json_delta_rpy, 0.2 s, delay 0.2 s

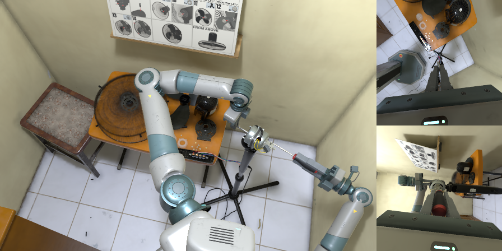R 567 168 980, -38 92 0, -7 -2 -100, 29. L 440 420 987, 0 0 -100, 92 38 0, 7. Base. Camera -14 -29 2259, 21 39 -90, 85 -52 -3

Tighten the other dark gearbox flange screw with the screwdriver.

{"right": {"position": {"x": -0.5, "y": -0.2, "z": -0.6}, "rotation": {"roll": 9.1, "pitch": -20.6, "yaw": -1.7}, "grip": 0.15}, "left": {"grip": 0.00}}
